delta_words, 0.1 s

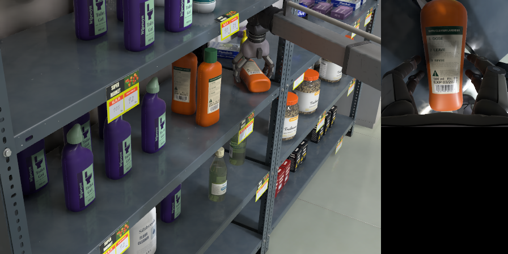R 234 788 1766, 0 97 22, 97 -5 22, 91, tips 19 -54 147, 18 53 147, -18 54 147, -18 -53 147. Camera 1617, 1 49 87, 100 -3 0

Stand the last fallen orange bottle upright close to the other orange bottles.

R right 1 down 4 near 1 tipnear 5 tipleft 1 close 4t500504500i500498500m500499500r500502500
